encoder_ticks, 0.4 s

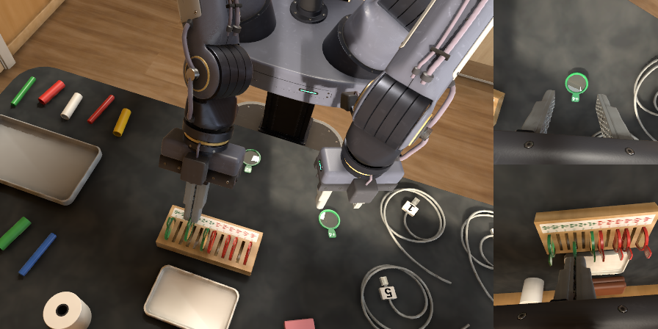R joints -29 42 -8 98 -52 28 61, 566 -43 77, 50 2 -87, -3 100 0, 1. L joints -15 31 -9 101 -19 52 42, 462 167 73, 0 -1 -100, -37 93 -1, 50. Torso joints 469. Camera 815 85 659, -52 -11 -84, -32 94 7
1713,2528,1952,3161,1452,2369,2746,1,1873,2403,1951,3201,1835,2639,2524,50,469

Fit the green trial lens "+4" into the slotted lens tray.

1713,2528,1952,3162,1452,2368,2746,0,1877,2432,1943,3213,1827,2598,2540,50,469
